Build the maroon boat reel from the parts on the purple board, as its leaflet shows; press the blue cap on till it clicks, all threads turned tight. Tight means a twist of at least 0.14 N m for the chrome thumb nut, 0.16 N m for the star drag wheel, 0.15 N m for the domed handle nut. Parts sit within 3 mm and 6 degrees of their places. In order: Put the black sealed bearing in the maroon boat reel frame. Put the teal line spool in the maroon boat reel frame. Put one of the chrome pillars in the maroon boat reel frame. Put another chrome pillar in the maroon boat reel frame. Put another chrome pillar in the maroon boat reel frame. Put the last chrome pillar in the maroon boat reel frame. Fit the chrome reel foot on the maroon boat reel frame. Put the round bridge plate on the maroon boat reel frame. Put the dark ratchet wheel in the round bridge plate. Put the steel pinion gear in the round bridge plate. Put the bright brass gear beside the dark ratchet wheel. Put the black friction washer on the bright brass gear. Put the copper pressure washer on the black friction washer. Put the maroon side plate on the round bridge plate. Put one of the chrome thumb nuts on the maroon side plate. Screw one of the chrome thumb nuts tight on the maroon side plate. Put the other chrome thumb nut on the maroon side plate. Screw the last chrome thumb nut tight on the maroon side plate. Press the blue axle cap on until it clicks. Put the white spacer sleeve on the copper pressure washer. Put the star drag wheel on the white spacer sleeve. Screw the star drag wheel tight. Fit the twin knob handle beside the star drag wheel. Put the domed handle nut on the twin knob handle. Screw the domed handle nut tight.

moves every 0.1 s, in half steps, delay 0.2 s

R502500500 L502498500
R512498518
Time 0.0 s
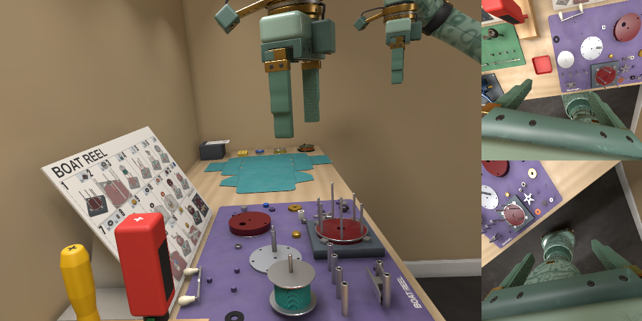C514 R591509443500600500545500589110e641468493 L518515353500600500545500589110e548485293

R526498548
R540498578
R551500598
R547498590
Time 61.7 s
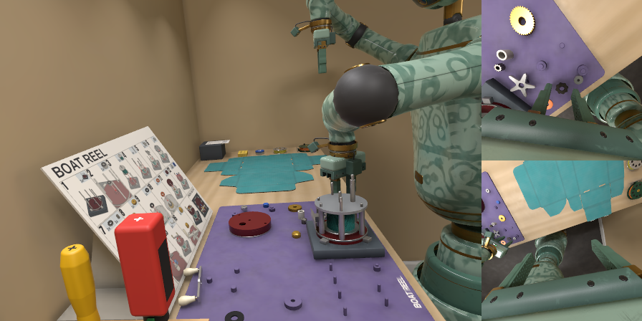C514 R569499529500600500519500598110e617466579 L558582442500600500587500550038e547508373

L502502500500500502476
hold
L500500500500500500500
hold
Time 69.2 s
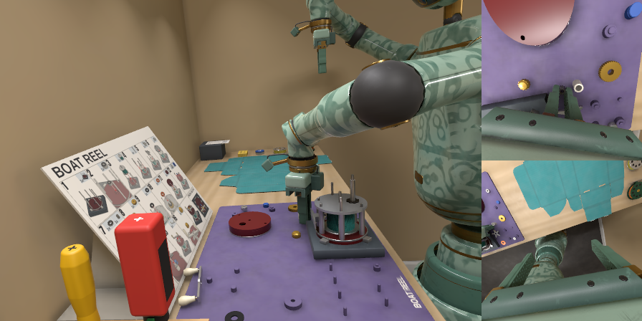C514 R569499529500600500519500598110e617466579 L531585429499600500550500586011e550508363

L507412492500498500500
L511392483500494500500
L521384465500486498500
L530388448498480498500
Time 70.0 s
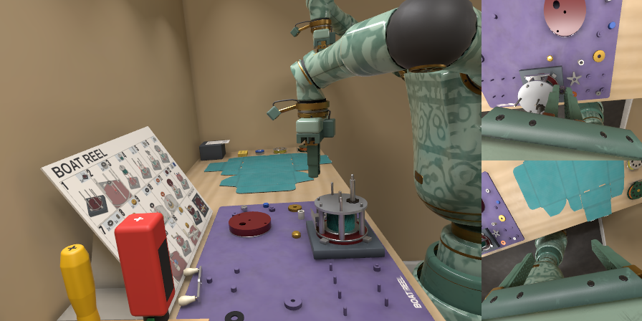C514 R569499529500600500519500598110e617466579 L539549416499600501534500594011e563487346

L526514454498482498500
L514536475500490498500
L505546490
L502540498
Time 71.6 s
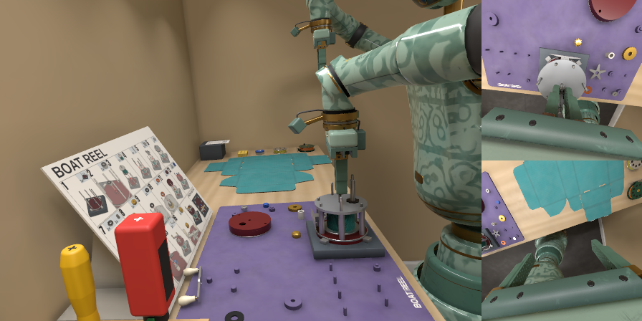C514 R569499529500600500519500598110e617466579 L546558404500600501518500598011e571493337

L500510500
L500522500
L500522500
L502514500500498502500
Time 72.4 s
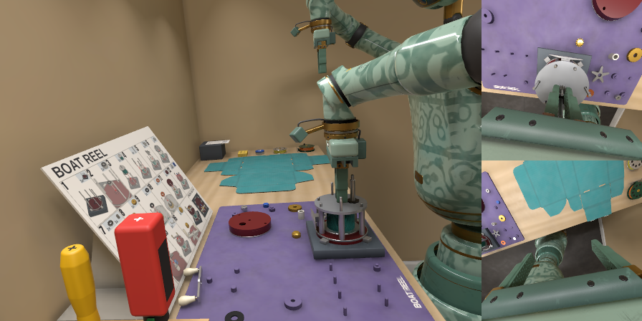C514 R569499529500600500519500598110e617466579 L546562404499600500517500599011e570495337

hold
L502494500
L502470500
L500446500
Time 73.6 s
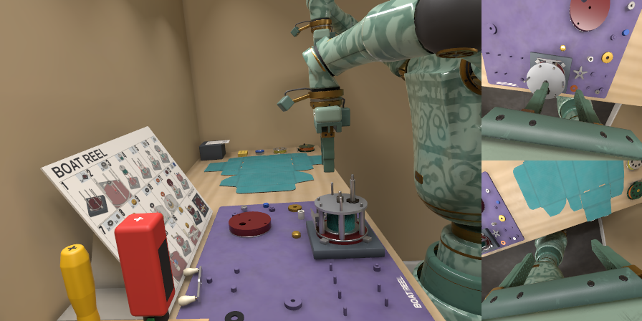C514 R569499529500600500519500598110e617466579 L541548417500600499517501599050e563486346

L464566608
L466576598504502500500
L472584580
L479584563
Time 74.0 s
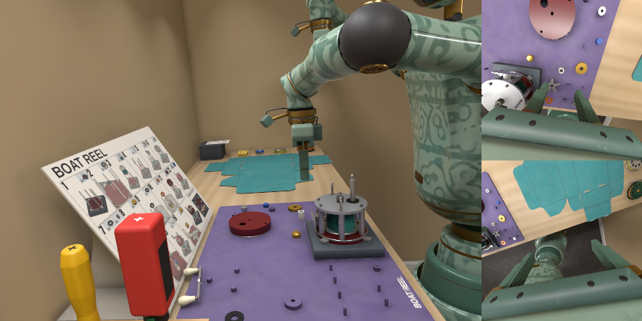C514 R569499529500600500519500598110e617466579 L532563443500600499518501598050e546491375

L487570537
L495550516
L498526504
hold
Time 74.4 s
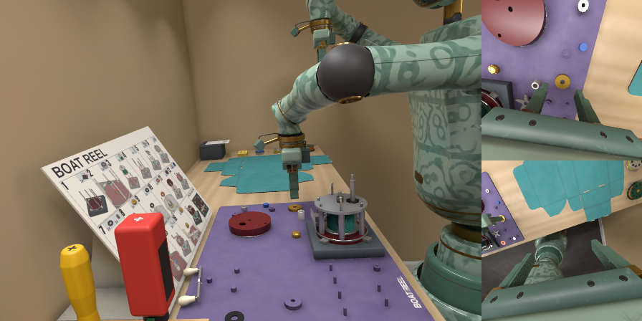C514 R569499529500600500519500598110e617466579 L529577452500600500518500598050e544501385

hold
L502500498
L502502498
L500518498
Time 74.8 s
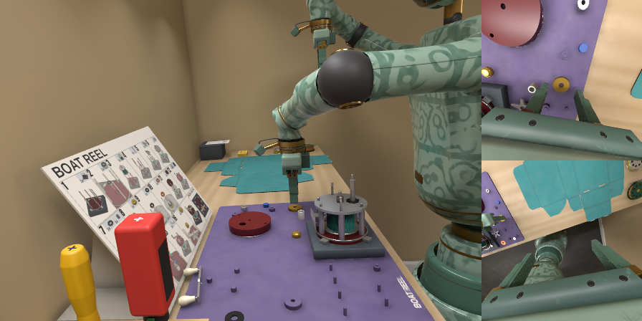C514 R569499529500600500519500598110e617466579 L528578452500600500518500598050e544502385

L498532498
L500532500
L500524500500500502500
L500512500
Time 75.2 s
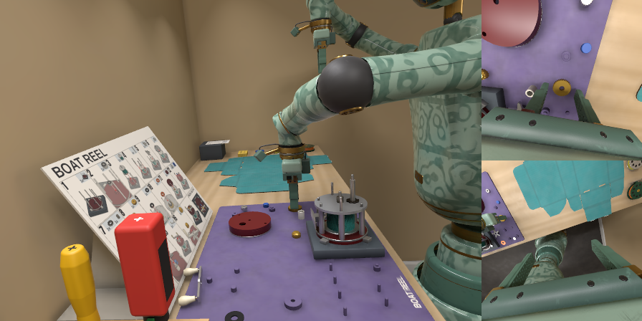C514 R569499529500600500519500598110e617466579 L528583452500600500518500598050e544504385

L502504498500500500475
hold
hold
L500498500
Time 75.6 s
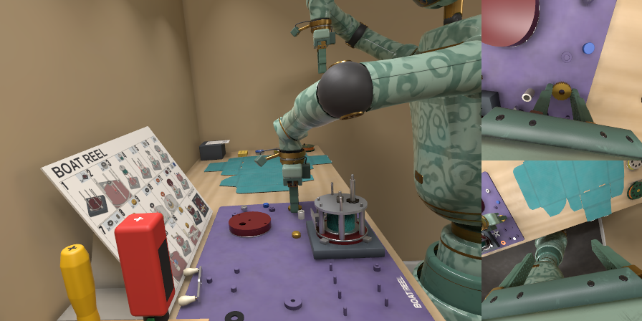C514 R569499529500600500519500598110e617466579 L528586452499600500518500598034e544506385

L500494500
L502468498
L505438492
L514412473
L524400450
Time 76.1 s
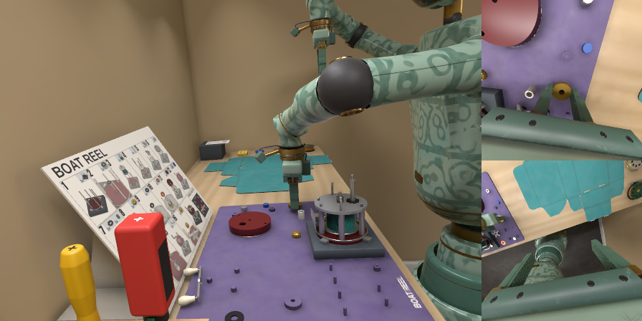C514 R569499529500600500519500598110e617466579 L529579451499600500518500598034e544502384

L534400428
L541406415
L547414405
L550422398
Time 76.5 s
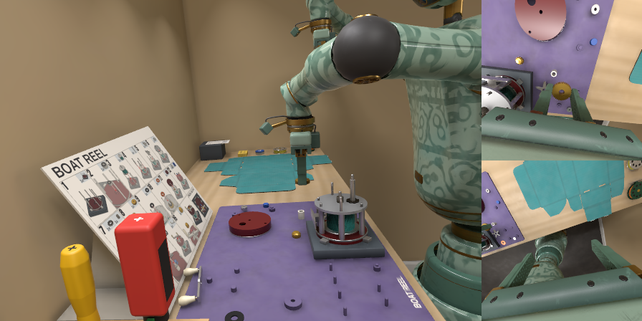C514 R569499529500600500519500598110e617466579 L535559438499600501518499598034e549489368

L552432392
L552444392
L547468403
L540490419
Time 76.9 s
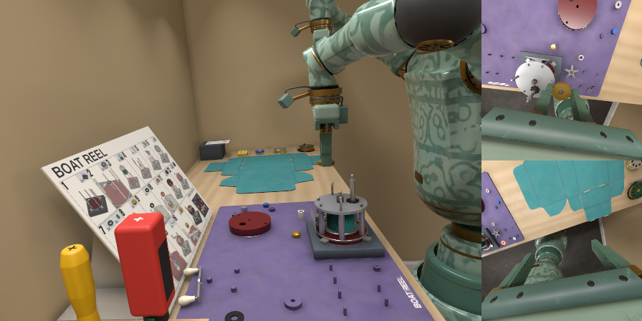C514 R569499529500600500519500598110e617466579 L544545419499600501518499598034e560483351

L526510446
L514522471
L505518488
hold
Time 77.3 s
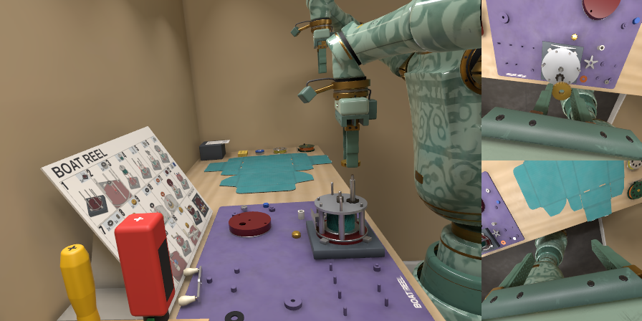C514 R569499529500600500519500598110e617466579 L551545404499600501518500598034e574487335

hold
hold
L500510502
L500524504500498500500
L500534502
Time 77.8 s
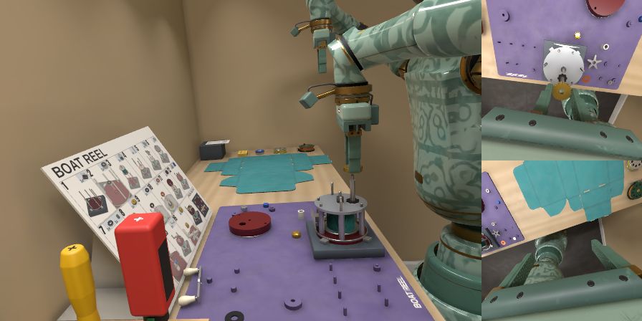C514 R569499529500600500519500598110e617466579 L551546403500600500518500598034e574488335

L500540500
L502544500
L502544500
L500534500
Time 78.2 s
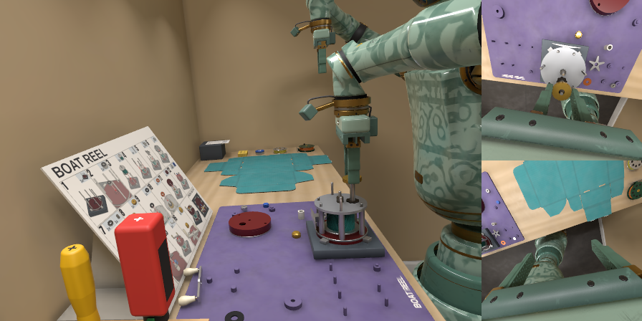C514 R569499529500600500519500598110e617466579 L551553403500600500517500599034e573490335

L500522500
L502510500
hold
hold
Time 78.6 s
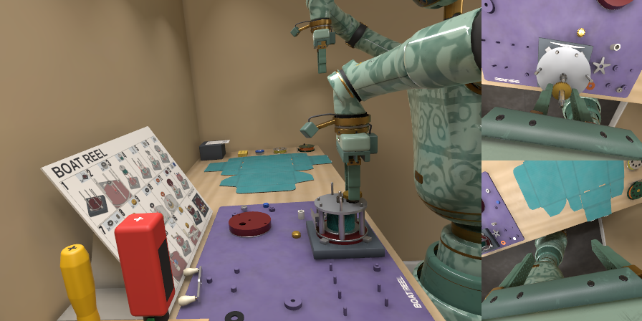C514 R569499529500600500519500598110e617466579 L551561403500600500517500599034e572494336

L500498500
hold
L500504500
L500508500
hold
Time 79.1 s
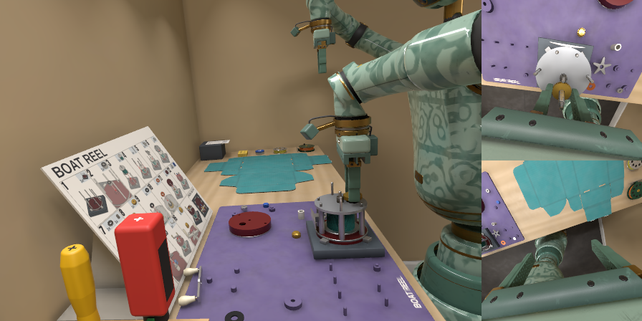C514 R569499529500600500519500598110e617466579 L551561403500600500517500599034e572494336

L500504500500498502510
L500504500498498500509
L500504500498500500500
L500504500
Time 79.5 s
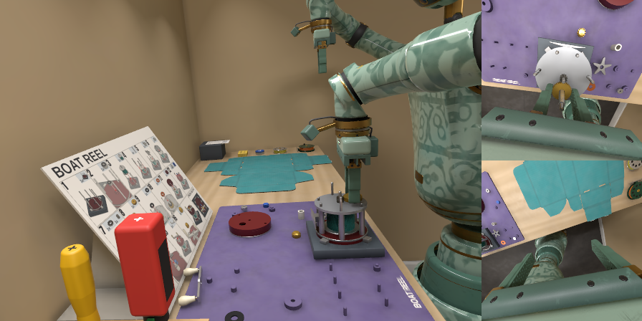C514 R569499529500600500519500598110e617466579 L551562403500600500517500599043e572494335

L500500500
L500474500
L498442498
L493422491
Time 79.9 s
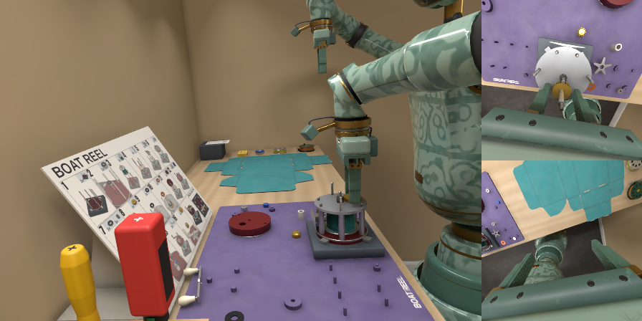C514 R569499529500600500519500598110e617466579 L551560404500600500517500599043e572493336

L485418485
L470430476
L457446465
L441468453
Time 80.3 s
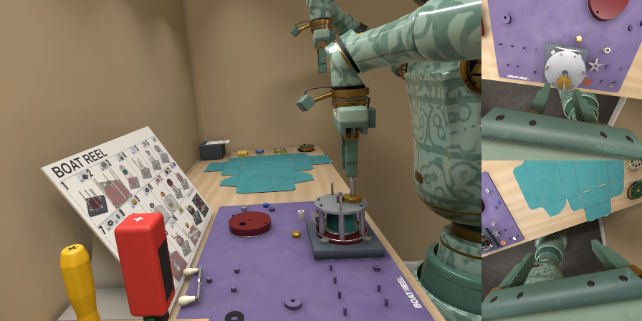C514 R569499529500600500519500598110e617466579 L548544401499600500517500599043e576488334

L430488445
L419512434
L409532427
L405548425
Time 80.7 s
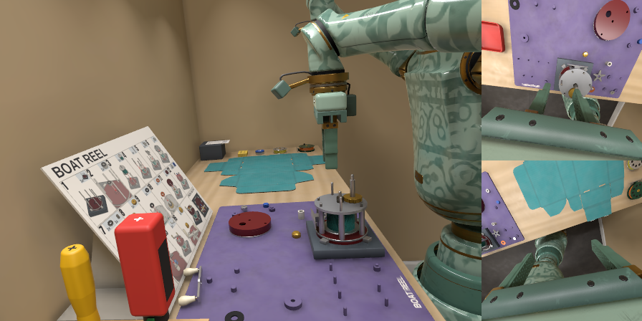C514 R569499529500600500519500598110e617466579 L533541389500600500517500599043e578490332

L407558427
L409566429
L411572429
L413576431e464524527
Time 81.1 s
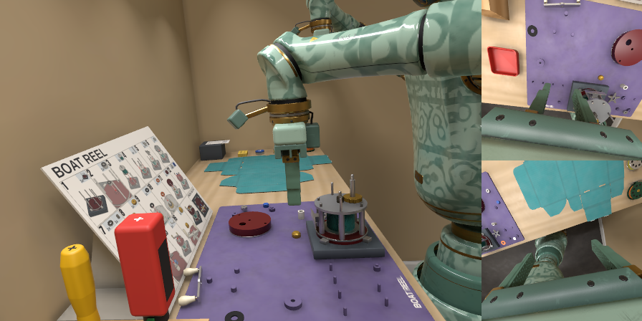C514 R569499529500600500519500598110e617466579 L516550375501600500517500599043e575493333

L417580433500502502500e459526535
L424580440e457534541
L434578447e458538545
L453562462
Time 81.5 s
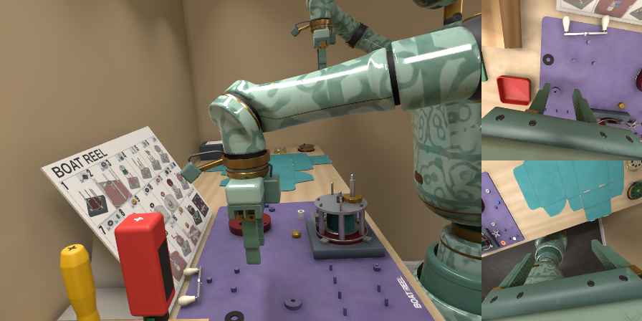C514 R569499529500600500519500598110e617466579 L498567361502600501518499598043e567499340

L472542478
L487522491
hold
L500500500
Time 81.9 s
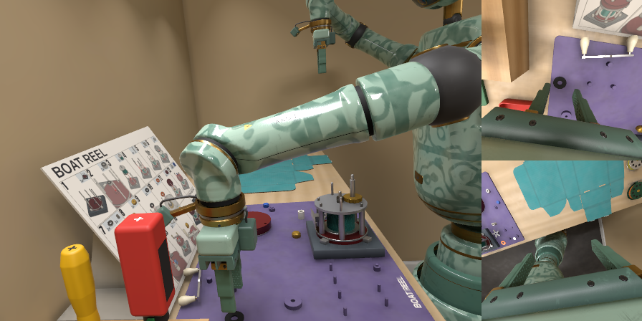C514 R569499529500600500519500598110e617466579 L490578354501600500518499598043e559506348

hold
L500502498
L502520498498500502500
L502536496
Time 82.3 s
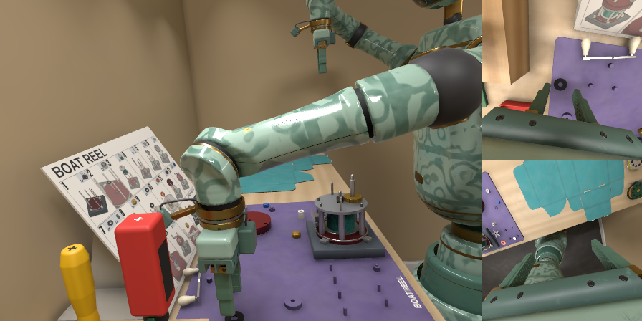C514 R569499529500600500519500598110e617466579 L490579354500600500518500598043e559506348

L502536496500500502500
L500526498
L502512500
L502504500500500500497
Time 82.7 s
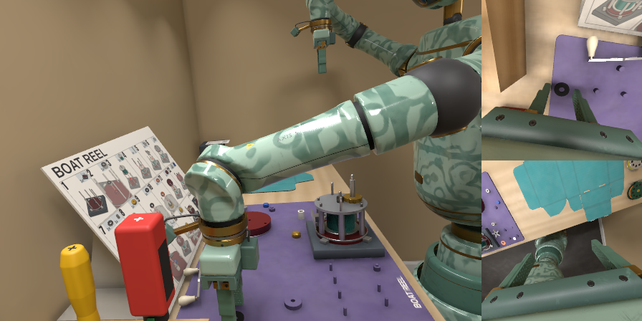C514 R569499529500600500519500598110e617466579 L490586353499600499518501598043e559509349

hold
L500502498498500500497
hold
L500502498500500502497
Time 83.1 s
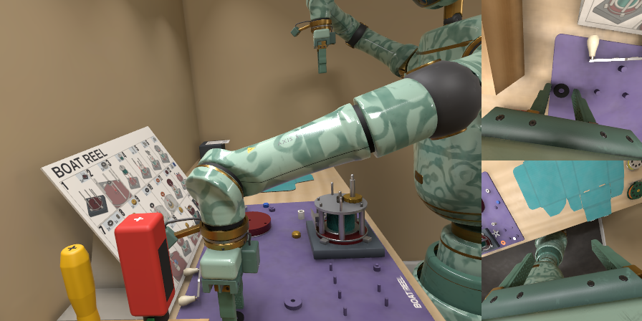C514 R569499529500600500519500598110e617466579 L490586353499600499518501598039e559510349

hold
L500502498500500500497
hold
L500502498498500500497
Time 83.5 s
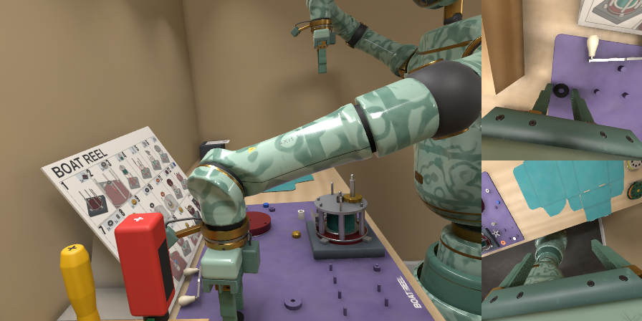C514 R569499529500600500519500598110e617466579 L490586353499600500518500598033e559510349

hold
L502502498500500500497
hold
L502498498
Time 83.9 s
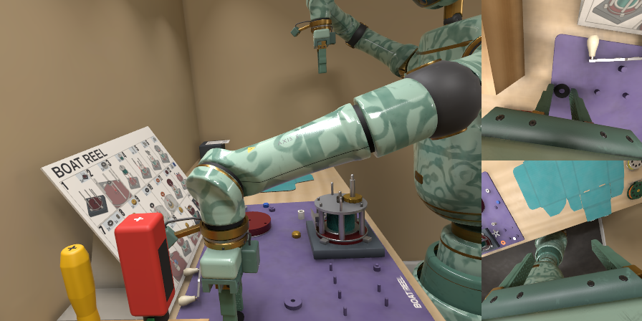C514 R569499529500600500519500598110e617466579 L490586353499600499518501598029e559510349

L504478500
L510452507
L528432522
L549424538
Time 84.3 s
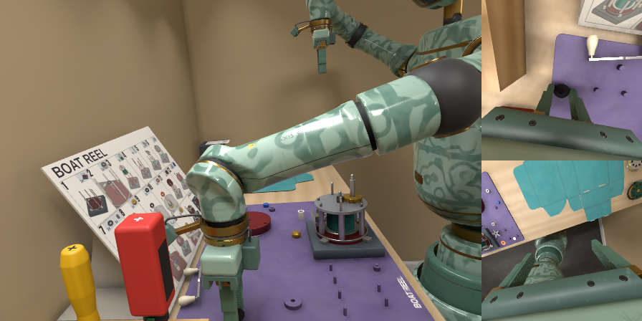C514 R569499529500600500519500598110e617466579 L490583353499600499518501598029e560509348

L566422551
L578426560e547460457
L585432567
L589436571
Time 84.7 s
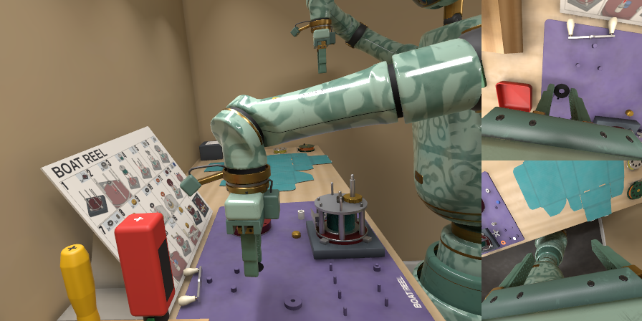C514 R569499529500600500519500598110e617466579 L501568362498600499518501598029e567501339

L591440571
L591444571
L593450573
L595454573
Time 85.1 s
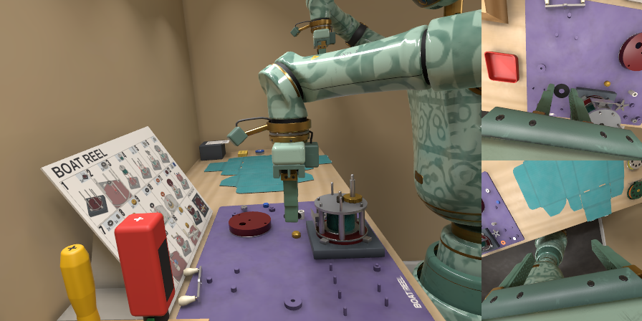C514 R569499529500600500519500598110e617466579 L519554377498600499518501598029e576495333

L595460575
L595466575500500496500
L585480567
L570496553
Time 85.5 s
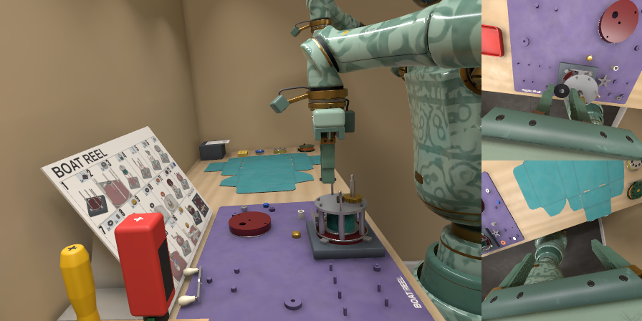C514 R569499529500600500519500598110e617466579 L538545393498600499518501598029e578492332

L547512536
L526520522
L511514509502500498500
hold
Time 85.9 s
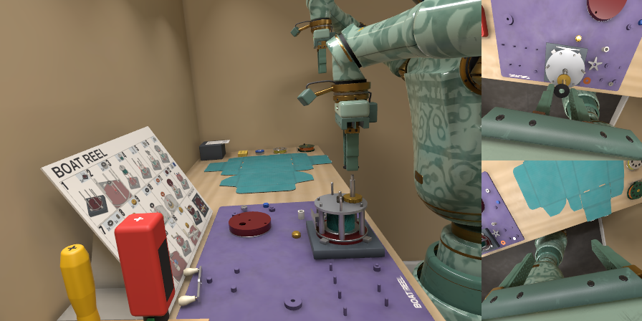C514 R569499529500600500519500598110e617466579 L551545403499600499518501598029e575488335

L502500500
hold
L500502500500500500490
L500508500e500496502
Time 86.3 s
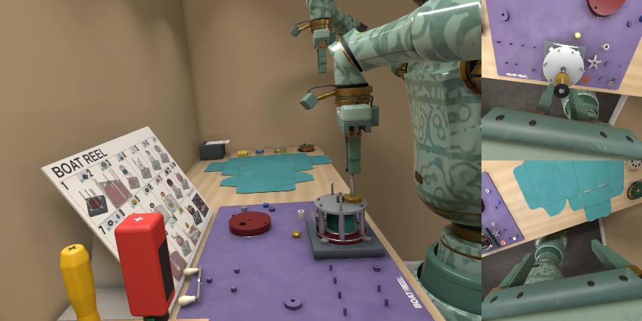C514 R569499529500600500519500598110e617466579 L552547403499600500518500598029e574489335

L500516502500498498500
L500520502
L500520500
L502518500
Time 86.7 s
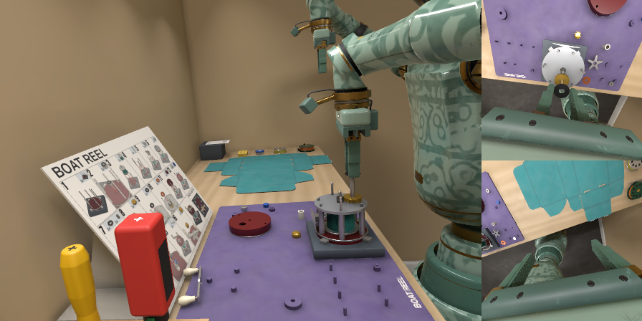C514 R569499529500600500519500598110e617466579 L551549404500600500517500599029e574489335

L502514500
hold
L500502500
hold
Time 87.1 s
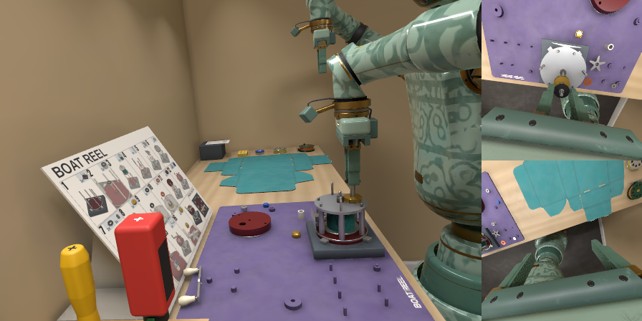C514 R569499529500600500519500598110e617466579 L551553404500600500517500599029e573491335

hold
L502518500
L502538500
L500538500
L500524500
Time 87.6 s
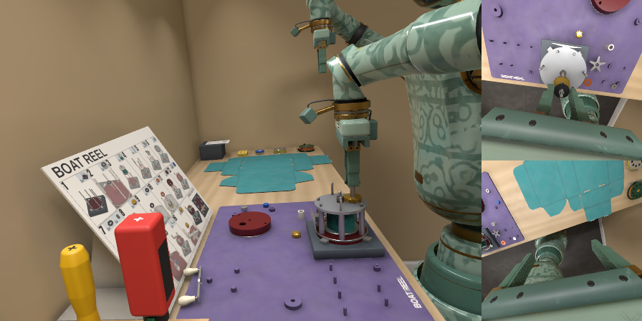C514 R569499529500600500519500598110e617466579 L551556404500600500517500599029e572492336

L502512500
L502504500502500502510
L500500500502500500508
L500500500
